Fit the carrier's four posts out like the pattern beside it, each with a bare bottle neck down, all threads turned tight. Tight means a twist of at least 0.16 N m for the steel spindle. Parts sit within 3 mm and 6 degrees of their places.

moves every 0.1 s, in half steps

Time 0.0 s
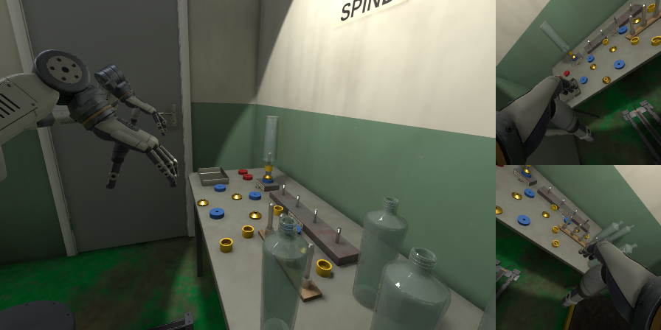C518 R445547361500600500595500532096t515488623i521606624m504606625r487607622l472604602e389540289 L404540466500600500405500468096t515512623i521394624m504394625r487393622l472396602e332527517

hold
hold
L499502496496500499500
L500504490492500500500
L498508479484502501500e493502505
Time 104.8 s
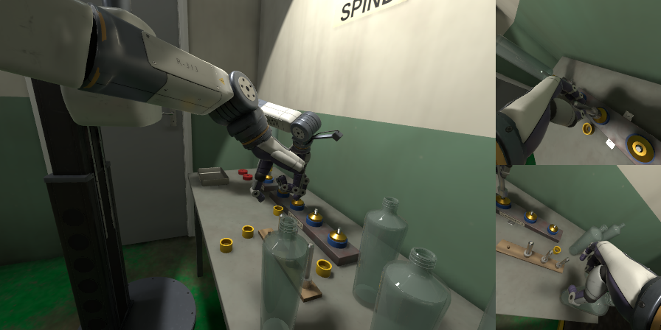C518 R517552355500600500599500514040t515510616i515585616m506544574r490541566l479539559e441486289 L552570447502600504486504401007t515466624i524442625m506444625r490457556l478458551e486508474

L500524502
L500526502
hold
hold
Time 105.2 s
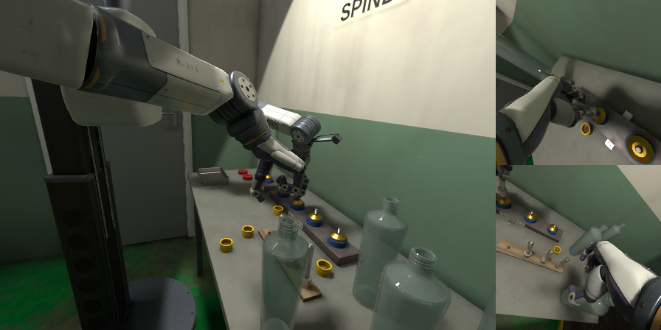C518 R517552355500600500599500514040t515510616i515585616m506544574r490541566l479539559e441486289 L552572447502600504486504401006t514465624i524442625m506447625r490457556l478458551e486509473

Li498508497m500501500
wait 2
L500496500
L500484500
L500472500
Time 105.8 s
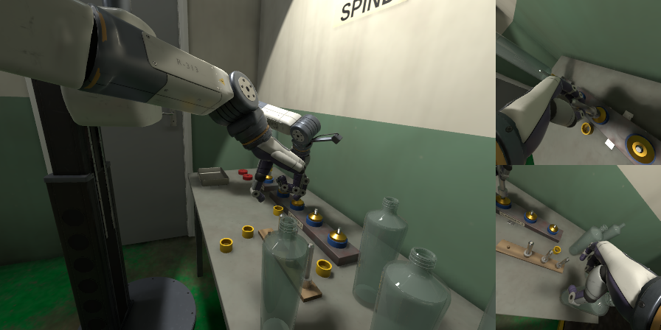C518 R517552355500600500599500514040t515510616i515585616m506544574r490541566l479539559e441486289 L552572447501600504486504401006t514465624i523441625m506446625r490457556l478458551e486509473

L500466500
L498474500
hold
Lt503489497
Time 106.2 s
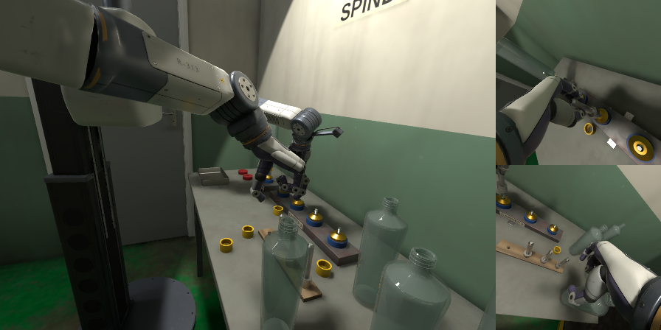C518 R517552355500600500599500514040t515510616i515585616m506544574r490541566l479539559e441486288 L552567447501600504485504401006t514465624i523441625m506446625r490457556l478458551e487507475

hold
hold
L500510498500500498500
L500520498502500496500
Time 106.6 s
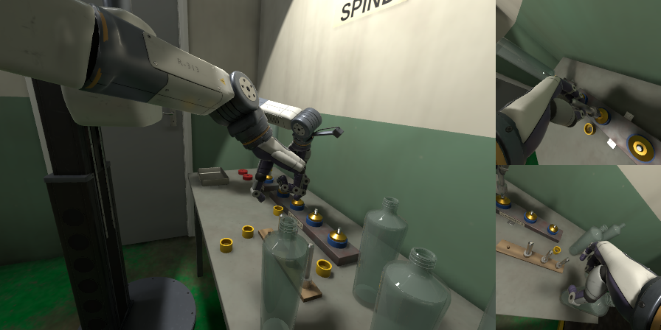C518 R517552355500600500599500514040t515510616i515585616m506544574r490541566l479539559e441486289 L552568447502600504486504401006t514465624i523441625m506446625r490457556l478458551e487507475

L498526498
L498524500
L500520500
L500518500
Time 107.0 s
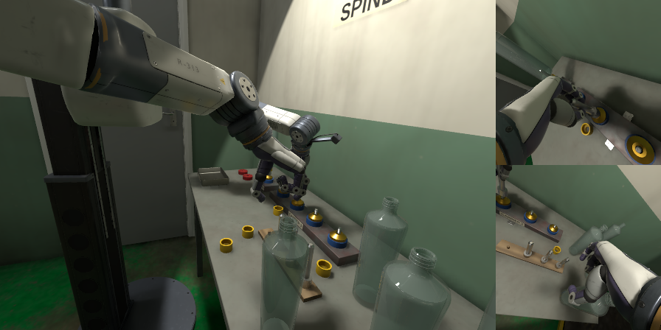C518 R517552355500600500599500514040t515510616i515585616m506544574r490541566l479539559e441486289 L552572447503600505486505401006t514465624i523441625m506446625r490457556l478458551e486510473

L500516500
L498518500
hold
hold
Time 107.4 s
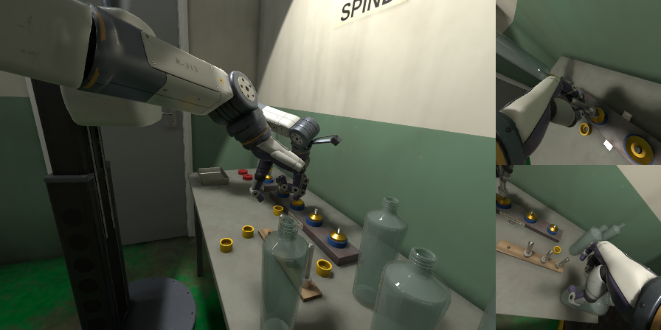C518 R517552355500600500599500514040t515510616i515585616m506544574r490541566l479539559e441486288 L552574447504600505486505401006t514465624i523441625m506447625r490457556l478458551e485510472

L498510502
Lt504489497m500499500
hold
L498502502
L500490502
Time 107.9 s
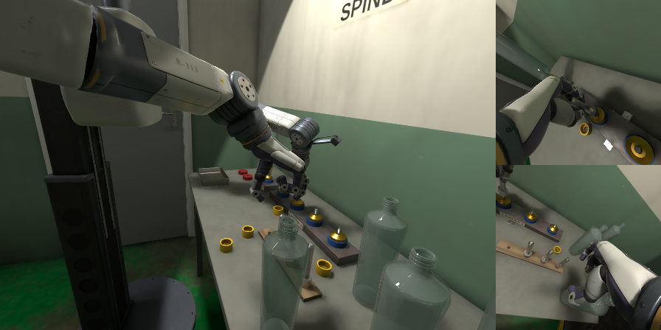C518 R517552355500600500599500514040t515510616i515585616m506544574r490541566l479539559e441486289 L552574447503600505486505401006t514465624i523441625m506446625r490457556l478458551e485510472

L500478502
L500468500e508480512
L498470500i498510496m500501500
hold
